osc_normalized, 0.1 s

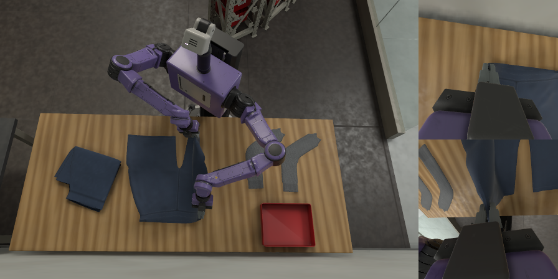R 301 130 1005, -15 27 -95, 45 -84 -31, 10. L 593 374 916, 51 29 -81, 50 -86 0, 3. Base. Camera 671 414 2274, -29 -16 -94, -57 82 4

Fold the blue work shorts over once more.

[0.000, -0.008, 0.009, 0.000, 0.000, 0.000, 0.87, 0.010, -0.012, 0.012, 0.000, 0.000, 0.000, 1.00, 0.000, 0.000, 0.000]
